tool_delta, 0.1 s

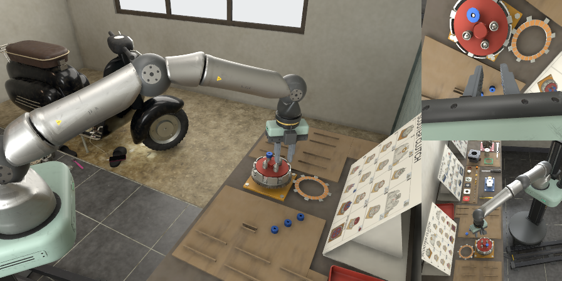R 200 583 767, 0 100 0, 100 0 7, 28. Base. Camera 1506, -2 56 83, 100 3 0

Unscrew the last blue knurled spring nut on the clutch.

R543489500500500557500 B500500500
